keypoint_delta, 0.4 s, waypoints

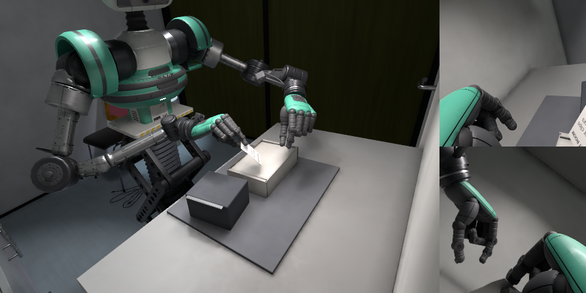R 24 312 586, 71 57 -41, 51 -82 -25, 0, tips 16 40 123, 19 50 125, 7 45 63, -10 43 56, -22 42 51. L 139 319 581, -29 88 -38, -10 37 92, 21, tips 15 -22 124, 15 -71 125, 7 -44 74, -10 -40 66, -22 -39 60. Base. Camera 1321, -5 47 88, 99 11 0

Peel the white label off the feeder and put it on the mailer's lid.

R532522561484476450477473447t503509497i501488495m500500500r500499500l500500500 L496506504t500500500i500500500m500500500r500500500l500500500 B500500500
